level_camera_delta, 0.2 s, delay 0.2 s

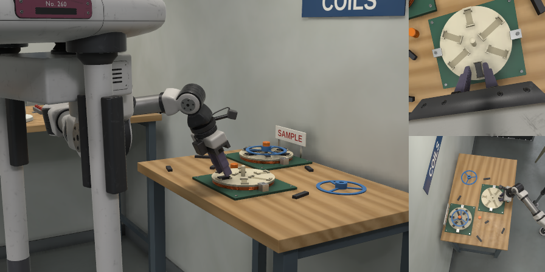R 52 391 1474, 38 90 22, 50 0 -87, 28. Base. Camera 441, 0 20 98, 100 0 0

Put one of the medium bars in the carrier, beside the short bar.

R458487544502465498508 B500500500
